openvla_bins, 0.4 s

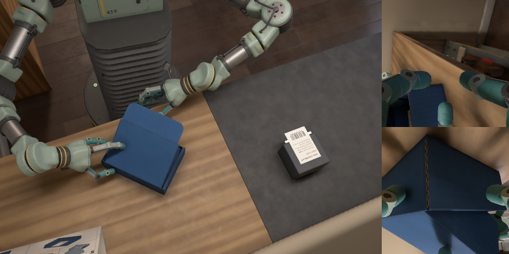R -249 83 1151, 71 -1 71, 5 -100 -7, 96, tips 0 -56 147, 49 29 147, -48 28 147. L -151 -76 1251, -87 36 33, 14 -46 88, 37, tips 0 26 147, 22 -13 147, -23 -13 147. Base. Camera 2024, 6 -39 -92

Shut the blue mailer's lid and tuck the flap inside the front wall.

128 128 128 128 128 128 173 128 128 128 128 128 128 128 128 128 131 106 86 88 184 179 66 128 128 128 128 128 128 128 128 128 128 128 128
